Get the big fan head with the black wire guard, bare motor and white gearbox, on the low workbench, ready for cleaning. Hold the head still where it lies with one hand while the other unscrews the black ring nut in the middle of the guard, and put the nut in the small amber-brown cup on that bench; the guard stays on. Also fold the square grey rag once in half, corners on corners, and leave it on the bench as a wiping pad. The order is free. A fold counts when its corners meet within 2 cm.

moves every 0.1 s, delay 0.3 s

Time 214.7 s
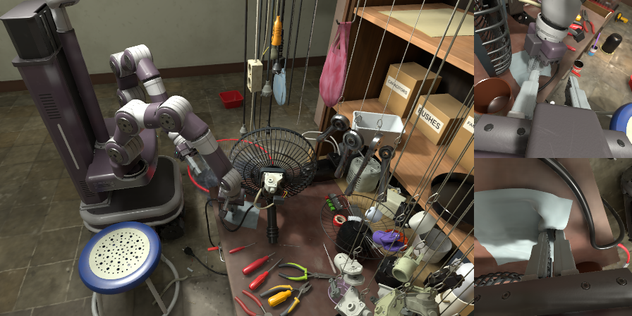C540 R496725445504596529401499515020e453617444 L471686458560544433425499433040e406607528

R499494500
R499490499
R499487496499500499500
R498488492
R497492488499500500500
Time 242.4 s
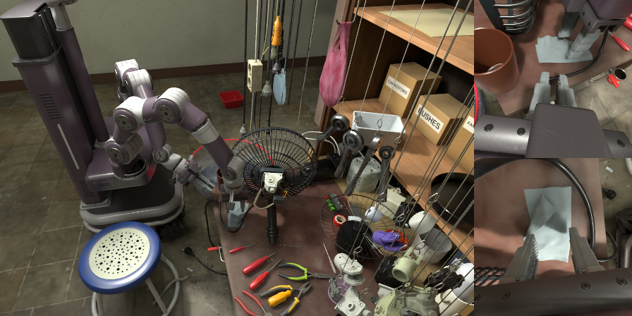C540 R498720439504600509400505493040e452612449 L477709456579554471466500406013e409622507

R493500489499518499485
R493501489499518500500
R493502490499517500500
R495506494499511500500
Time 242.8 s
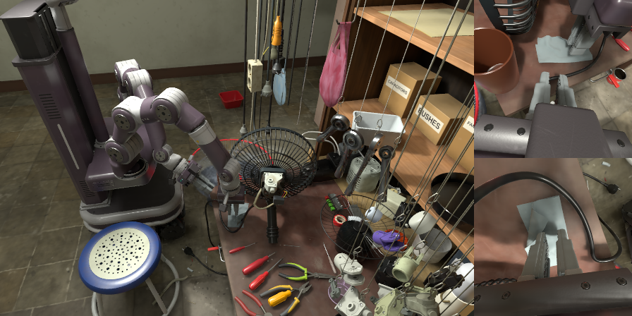C540 R496721435507600506401506516000e450611447 L477709456579554471466500406013e409622507

R498510498
R500511500
R500509500
R499505500
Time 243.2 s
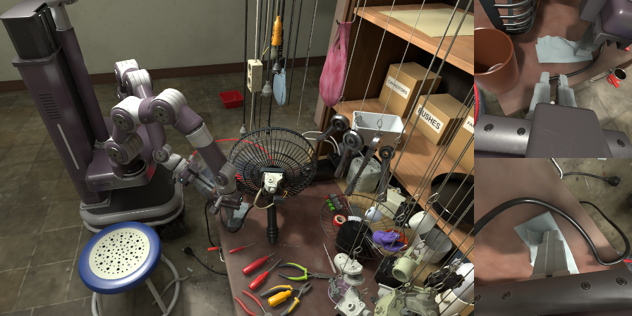C540 R494724432507600504405505532000e450612446 L477709456579554471466500406013e409622507

R500501500500500500510
R501499500500500500509
R503499499500500500517
R504498499
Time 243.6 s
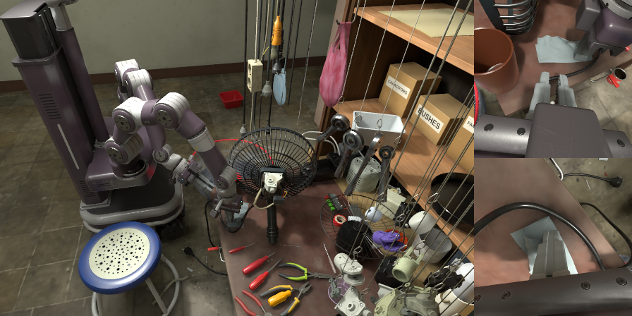C540 R494726432507600504405505531000e451614445 L477709456579554471466500406013e409622507

R505498499500500499509
R505498499
R505499498500500500509
R504499498
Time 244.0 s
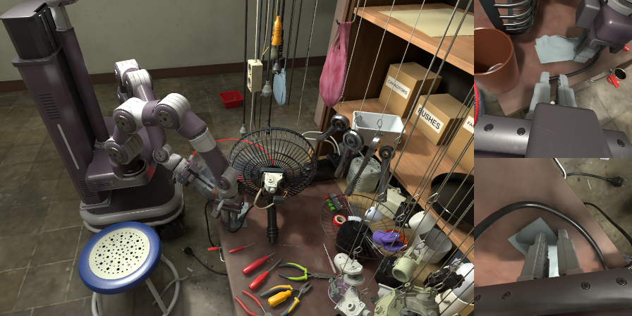C540 R496726432507600505405505531026e452615445 L477709456579554471466500406013e409622507

R504499499500500500509
R505498499
R505498499
hold
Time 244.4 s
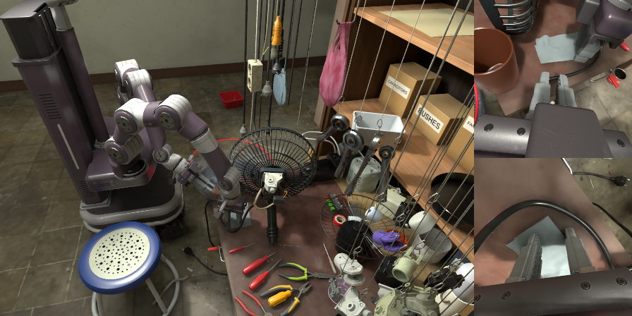C540 R498726431507600505405505532044e453616444 L477709456579554471466500406013e409622507

hold
hold
R500493500
R499486500
R497481500
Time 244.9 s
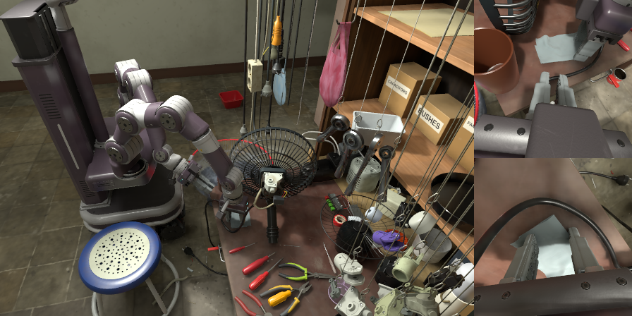C540 R499726431507600505405505531044e454616444 L477709456579554471466500406013e409622507

R494479500
R484477499501500500500
R474477497502500499500
R467479493503500499500
